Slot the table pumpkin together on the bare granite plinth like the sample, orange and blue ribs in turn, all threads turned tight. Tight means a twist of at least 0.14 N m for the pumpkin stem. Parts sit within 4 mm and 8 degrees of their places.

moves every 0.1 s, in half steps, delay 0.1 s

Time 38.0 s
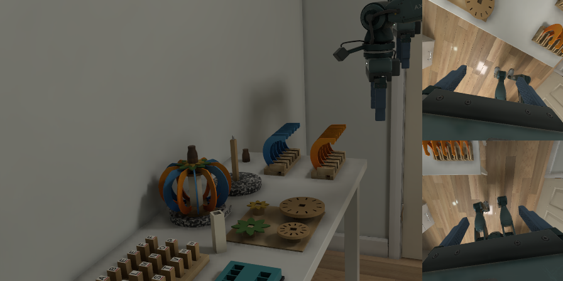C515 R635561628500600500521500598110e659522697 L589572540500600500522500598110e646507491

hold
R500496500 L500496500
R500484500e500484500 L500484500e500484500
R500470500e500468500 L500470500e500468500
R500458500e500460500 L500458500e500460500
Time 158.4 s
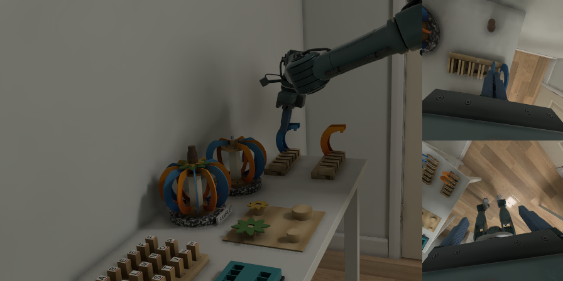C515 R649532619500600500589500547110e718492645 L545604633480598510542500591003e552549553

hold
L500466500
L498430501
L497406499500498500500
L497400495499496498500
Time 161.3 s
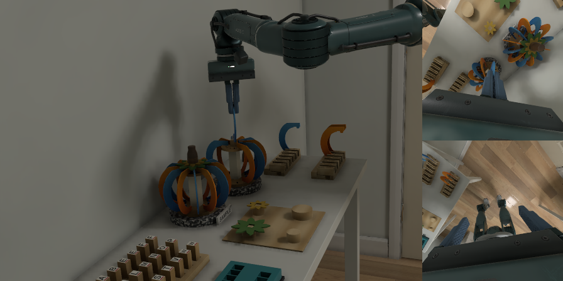C515 R649532619500600500589500547110e718492645 L507571562500600498400499494002e541527499

L500558523469500499500
L500562523472502500500
L499572519482502501500
L500578516491500501500
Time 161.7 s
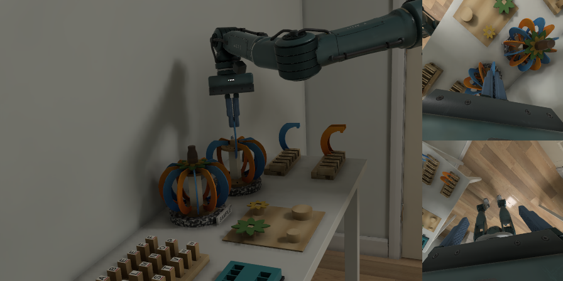C515 R649532619500600500589500547110e718492645 L506584567501597477400500495002e540536514

L500566512e504518519
L500546507
L500522504
hold
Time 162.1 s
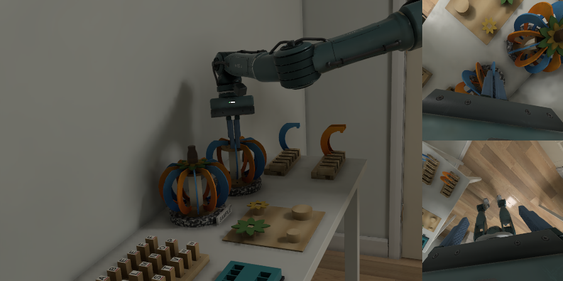C515 R649532619500600500589500547110e718492645 L506597569501597474400500494002e541539517

hold
hold
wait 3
L500506500
L500510500
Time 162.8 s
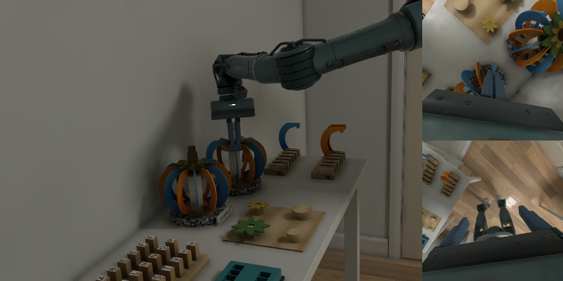C515 R649532619500600500589500547110e718492645 L506598569501597475400500494002e541539517

L500514500
L500514500
hold
L500502500
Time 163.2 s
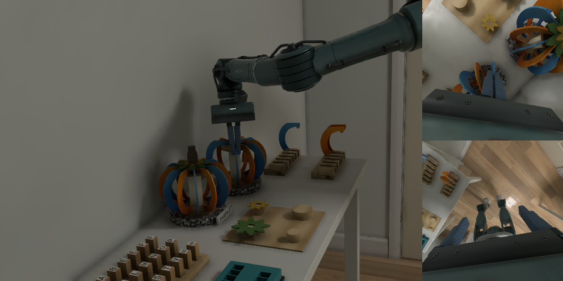C515 R649532619500600500589500547110e718492645 L506600569501597475400500494002e541540517

L500502500
hold
hold
L500502500500500500511
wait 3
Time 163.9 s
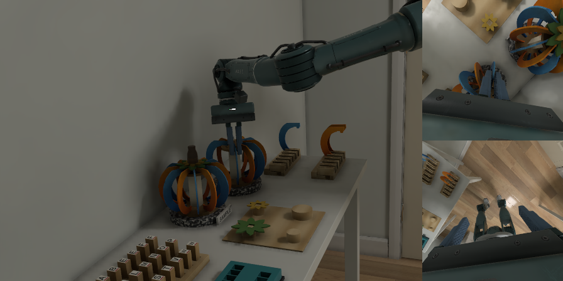C515 R649532619500600500589500547110e718492645 L506600569501597475400500494013e541540517

hold
hold
L501468502
L506438506500506500500
L526440517500524500500
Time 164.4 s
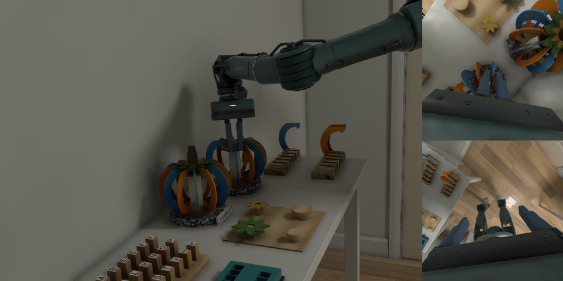C515 R649532619500600500589500547110e718492645 L507594570501597475400500496013e540538517

L550460531500542500500
L563484542502554499500
L572500549502560499500
L575510551501564497500
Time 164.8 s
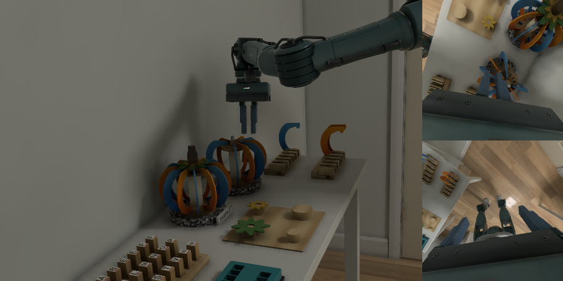C515 R649532619500600500589500546110e718492645 L520589579491597477406499534013e540538518

L577510550501564497500e502508524
L577510550502564499500e503504529
L575510551502564499500e506514531
L575510551501564497500e508516539
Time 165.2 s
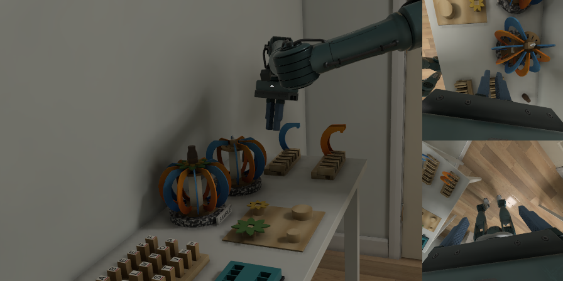C515 R649531619500600500589500547110e718492645 L536591590482597484434500575013e541541524

L578510552501564497500
L578508552502562499500
L578508552502562499500
L578510552501564497500
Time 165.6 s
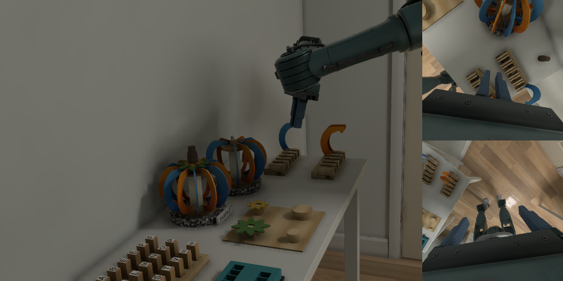C515 R649532619500600500589500547110e718492645 L553593602477597495477500597013e544544534

L578510552501564497500
L580510551499562498500e517506550
L576508549500560500500
L561506541502550499500
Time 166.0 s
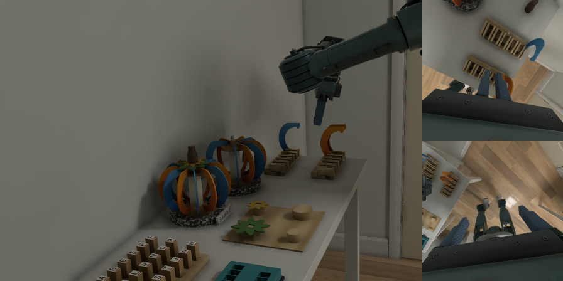C515 R649532619500600500589500547110e718492645 L571595614478597505525500597013e548546545

L544506528501536497500
L524504514499520498500
L507500505500506500500
hold
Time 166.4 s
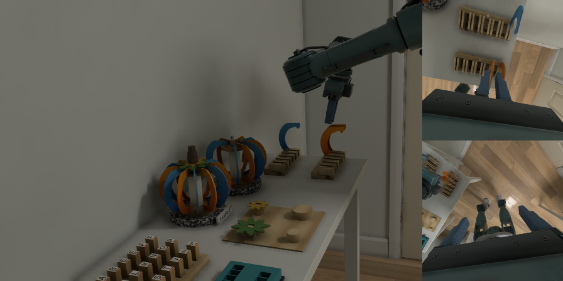C515 R649532619500600500589500547110e718492645 L577596618480598509542500591013e550547549

hold
hold
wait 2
L500518500
L500536500
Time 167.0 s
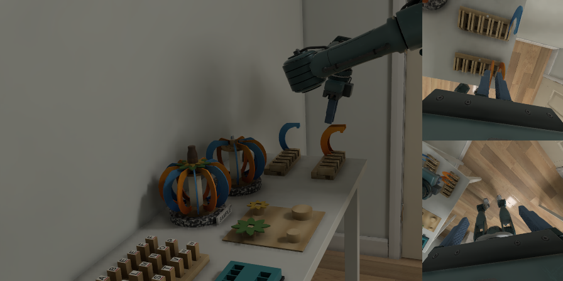C515 R649532619500600500589500547110e718492645 L576598618480598509542500591013e550548549

L500538500
L500532500
L500520500
hold
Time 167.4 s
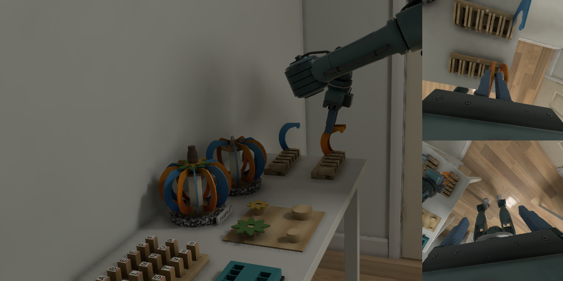C515 R649532619500600500589500547110e718492645 L576604618480598509542500591013e551551548

hold
L500498500500500500487
hold
hold
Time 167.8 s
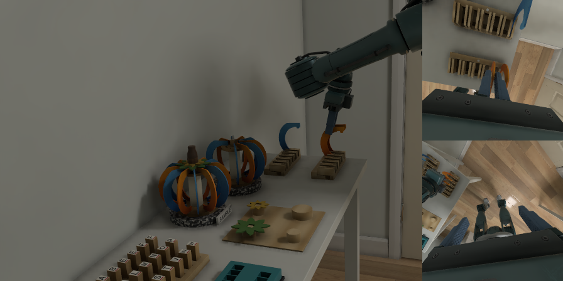C515 R649532619500600500589500547110e718492645 L576604618480598509542500591003e551551548

hold
hold
hold
L500466500
L500428500
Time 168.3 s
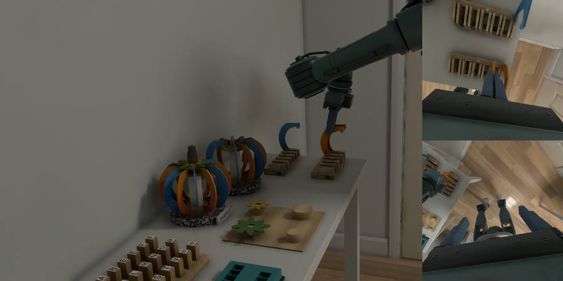C515 R649532619500600500589500547110e718492645 L576604618480598509542500591002e550550548

L497406499500498500500e487458510
L494400497499496498500
L476402486499486498500
L456414472499476498500e474442478
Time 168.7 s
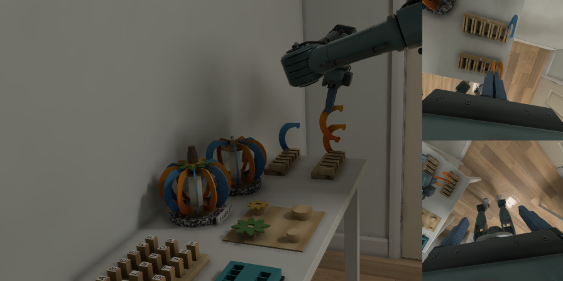C515 R649532619500600499589500547110e718492645 L575583617481598509539499592002e547541549

L433442460498466497500e468446456
L417468448498458497500
L410486443498452497500
L410496443498450497500
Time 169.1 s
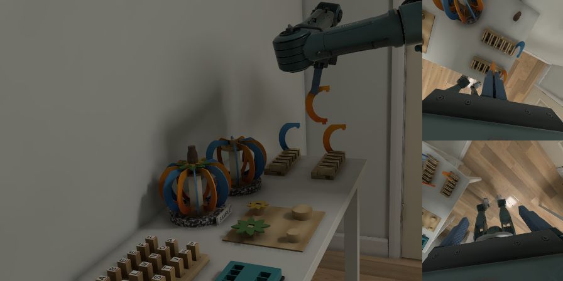C515 R649532619500600499589500547110e718492645 L560571607482598503512499599002e541533536

L408498444500452496500
L410500443501452497500
L409500442501450497500
L408498444501452497500
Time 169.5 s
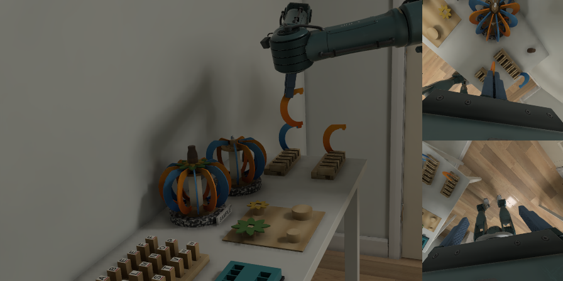C515 R649532619500600499589500547110e718492645 L540571594485599497474499597002e539531521

L410498443501452497500e498482448
L411498445501452497500e499480454
L411500445502452496500
L409500446503452498500
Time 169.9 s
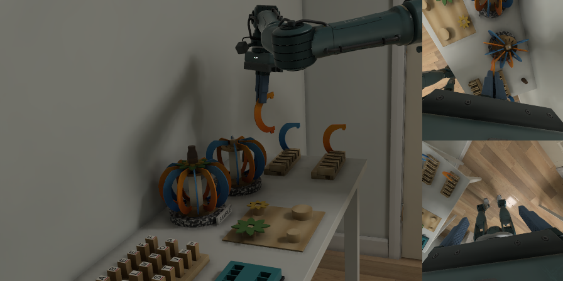C515 R649532619500600500589500546110e718492645 L520570581490599493441500580002e539528511

L408498444502452499500
L412498447502452499500
L427498454502460499500
L443498466503470501500
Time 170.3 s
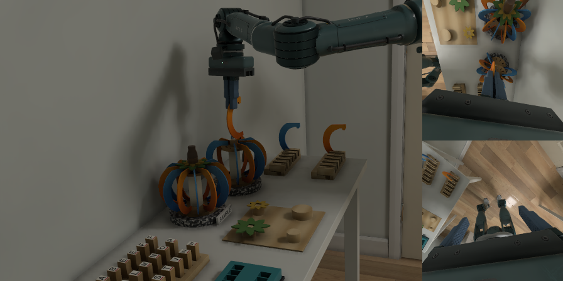C515 R649532619500600500589500546110e718492645 L501570569495600492416500554002e539527508

L468498481501484502500
L493500495500496500500
L501500502
hold
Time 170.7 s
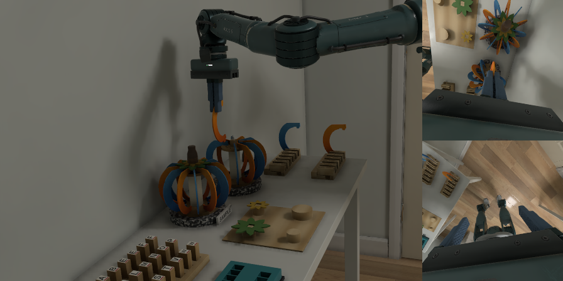C515 R649532619500600500589500547110e718492645 L496570565496600493411500545002e539526508

L501504502498500501500
L504524507491500505500
L507548512484500509500
L509566516481500511500
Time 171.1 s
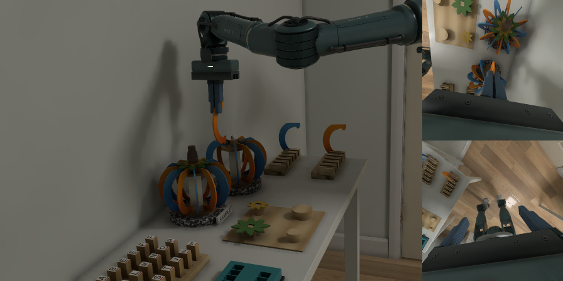C515 R649532619500600500589500547110e718492645 L496573566494599488411500545002e539528510

L510576517483500510500
L509578516490500506500
L507574512
L504558507e502512511
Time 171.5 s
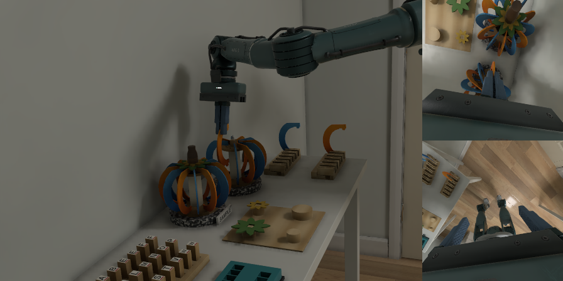C515 R649532619500600500589500547110e718492645 L498590570488597478410499545002e540534516

L503540505500500500500
L502520503
hold
hold
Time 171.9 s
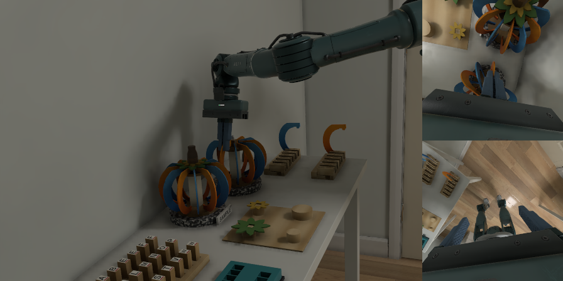C515 R649532619500600500589500547110e718492645 L499598571488597478410499544002e540535517

hold
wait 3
L500504500
L500510500500502500500
L500514500
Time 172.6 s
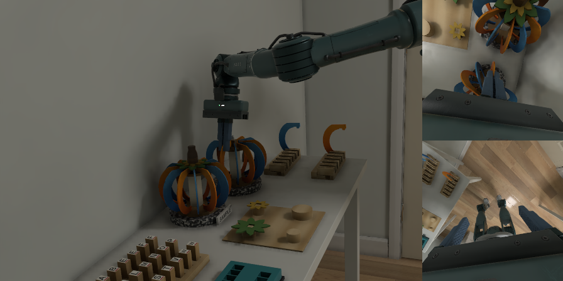C515 R649532619500600500589500547110e718492645 L499598571488597478411499545002e540536517

L500514500
hold
hold
hold
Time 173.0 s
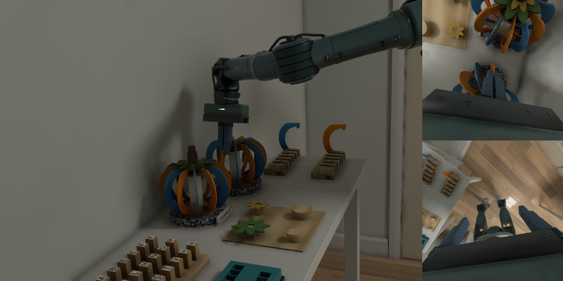C515 R649532619500600500589500547110e718492645 L499600571488597478411499545002e540536518

L500502500500500500511
hold
hold
hold
hold
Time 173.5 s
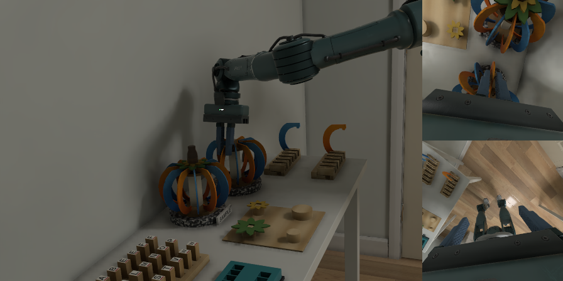C515 R649532619500600500589500547110e718492645 L499600571488597478411499545013e540536518

hold
L501468502
L505438509500506500500
L523438533502522499500
L543458558502538499500
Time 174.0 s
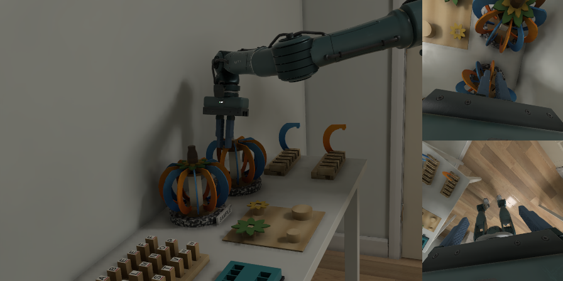C515 R649532619500600500589500547110e718492645 L500592572487597479413499549013e540534517

L554482575500548500500
L558500582500552500500
L562508584501554497500
L562508584501554497500e507506549
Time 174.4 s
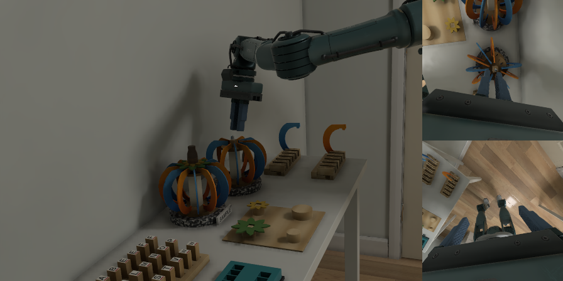C515 R649532619500600500589500547110e718492645 L511589589481597485437499577013e540536526

L564508583502554499500e508504551
L564508583502554499500
L561508583501554497500
L561506583501554497500
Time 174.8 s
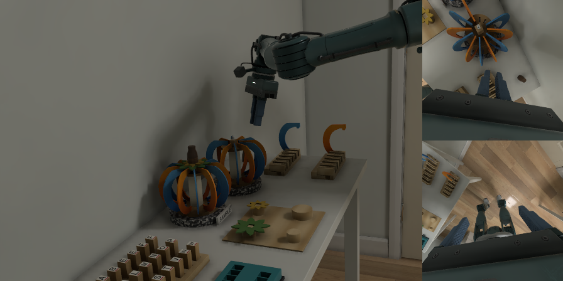C515 R649532619500600500589500547110e718492645 L525590608477597494474499596013e543538538

L564506583502554499500
L564508583500554500500
L564508583499554498500e530502564
L561508578499550498500e530498561
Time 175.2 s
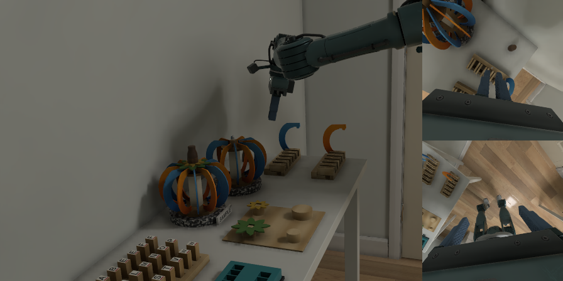C515 R649532619500600500589500547110e718492645 L539592627478597504515500599013e548539552

L549516562502540499500e527504547
L534524543502528499500
L516518521500514500500
hold
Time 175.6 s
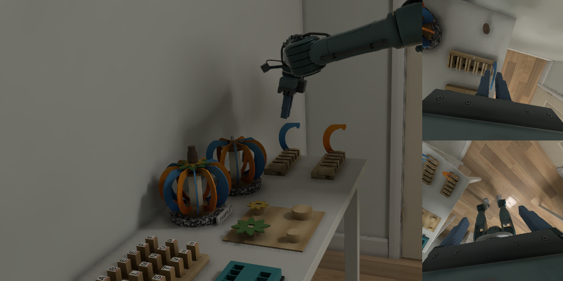C515 R649532619500600500589500547110e718492645 L548596639481598509541500591013e553540560

hold
hold
hold
hold
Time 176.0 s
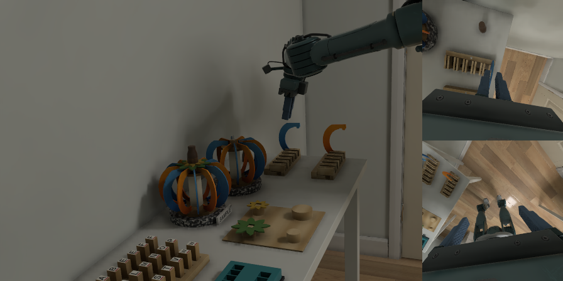C515 R649532619500600500589500547110e718492645 L548596640480598509542500591013e553540560

hold
L500518500
L499536498
L500540500
L500532500
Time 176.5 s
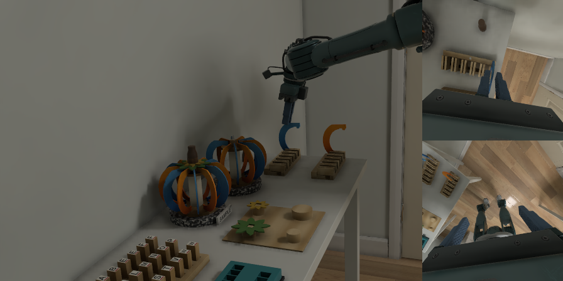C515 R649532619500600500589500547110e718492645 L548602639481598509542500591013e554543560

L500518500
hold
hold
L500500500500500500487
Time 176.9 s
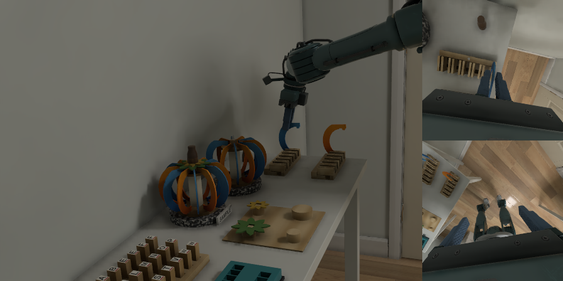C515 R649532619500600500589500547110e718492645 L548604639480598509542500591013e554544560

hold
hold
hold
hold
